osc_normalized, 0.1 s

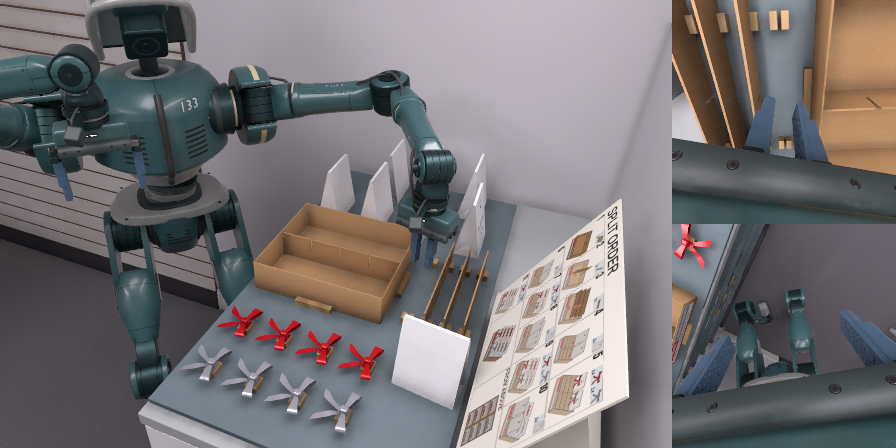R 330 -123 307, 0 0 -100, 0 -100 0, 110. L 500 432 118, -1 -1 -100, -87 -49 1, 20. Base. Camera 1239 -61 778, -77 32 -55, 37 93 1

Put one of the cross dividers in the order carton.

[0.000, 0.000, 0.000, 0.000, 0.000, 0.000, -1.00, 0.046, 0.031, -0.027, -0.001, -0.003, 0.095, 0.63, 0.000, 0.000, 0.000]
